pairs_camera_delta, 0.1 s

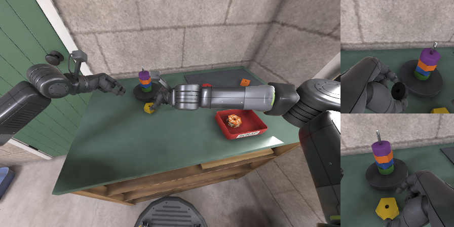R -72 -50 509, -65 41 64, 17 -74 65, 36, tips 15 11 125, 15 81 126, 6 43 73, -10 40 65, -21 39 59. L -218 -104 502, 64 34 69, 30 71 -63, 18, tips 14 -24 124, 15 -69 125, 6 -45 63, -10 -43 56, -22 -42 51. Base. Head 2 39. Camera 402, 0 -66 -75

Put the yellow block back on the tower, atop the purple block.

R: position x=-11 y=+8 z=+18 rotation rx=-0.6 ry=-0.3 rz=+0.3 grip=+6 thumb thumb_x=+0 thumb_y=-4 thumb_z=+0 index index_x=+0 index_y=+4 index_z=+0 middle middle_x=+0 middle_y=+0 middle_z=+2 ring ring_x=-1 ring_y=+0 ring_z=+0 little little_x=+0 little_y=+0 little_z=+1 | L: position x=+0 y=+0 z=+0 grip=-15 thumb thumb_x=+0 thumb_y=-11 thumb_z=-2 index index_x=+2 index_y=+11 index_z=-3 middle middle_x=+0 middle_y=+1 middle_z=+0 ring ring_x=+0 ring_y=+0 ring_z=+0 little little_x=+1 little_y=+0 little_z=+1 | base forward=+0 left=+0 turn_left=+0.0
